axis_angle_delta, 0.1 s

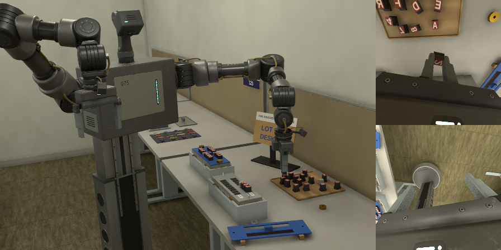R 420 -318 429, 0 0 -100, 0 -100 0, 110. L 494 412 122, 1 0 -100, 81 -58 1, 18. Base. Camera 1559 -852 750, -77 58 -26, 61 79 -6

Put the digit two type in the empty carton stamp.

right position: 0.0 -0.1 -0.1
left position: -2.3 -5.2 0.9; rotation: -0.01 0.02 -1.00 26.5; gripper: 1.0
base: 0.0 0.0 0.0
